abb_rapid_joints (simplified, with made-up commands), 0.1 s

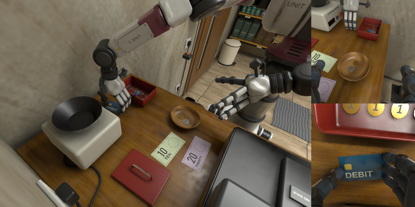R joints 95 7 -45 61 -121 55 22, 559 -512 18, 0 0 -100, -20 98 0, 69, tips 0 -44 145, 23 42 147, 0 42 147, -23 43 147. L joints 87 18 68 121 14 30 -16, 389 -168 163, 23 -83 -50, -96 -27 -1, 126, tips 0 76 145, 23 -103 129, 0 -74 147, -23 -103 129. Torso joints 328. Camera 876 -125 517, -61 -36 -71, -57 82 7
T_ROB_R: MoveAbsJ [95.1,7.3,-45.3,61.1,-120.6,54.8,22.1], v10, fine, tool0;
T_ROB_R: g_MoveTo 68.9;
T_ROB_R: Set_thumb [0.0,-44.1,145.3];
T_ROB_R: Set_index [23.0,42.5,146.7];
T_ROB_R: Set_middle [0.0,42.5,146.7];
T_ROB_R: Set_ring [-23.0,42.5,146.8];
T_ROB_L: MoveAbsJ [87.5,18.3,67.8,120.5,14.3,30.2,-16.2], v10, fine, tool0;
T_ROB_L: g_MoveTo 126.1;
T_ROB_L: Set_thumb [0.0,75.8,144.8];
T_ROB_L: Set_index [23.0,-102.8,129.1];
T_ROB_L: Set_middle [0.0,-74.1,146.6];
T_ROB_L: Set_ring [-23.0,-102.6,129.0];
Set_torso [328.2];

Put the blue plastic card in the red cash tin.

T_ROB_R: MoveAbsJ [94.8,7.2,-45.3,61.0,-120.6,54.4,22.2], v20, fine, tool0;
T_ROB_R: g_MoveTo 47.8;
T_ROB_R: Set_thumb [0.0,-39.1,145.3];
T_ROB_R: Set_index [23.0,37.5,146.7];
T_ROB_R: Set_middle [0.0,37.5,146.7];
T_ROB_R: Set_ring [-23.0,37.5,146.8];
T_ROB_L: MoveAbsJ [87.5,18.2,67.8,120.4,14.4,30.1,-16.2], v10, fine, tool0;
T_ROB_L: Set_thumb [0.0,76.0,144.7];
T_ROB_L: Set_index [23.0,-102.7,129.2];
T_ROB_L: Set_middle [0.0,-73.3,146.4];
T_ROB_L: Set_ring [-23.0,-103.0,128.6];
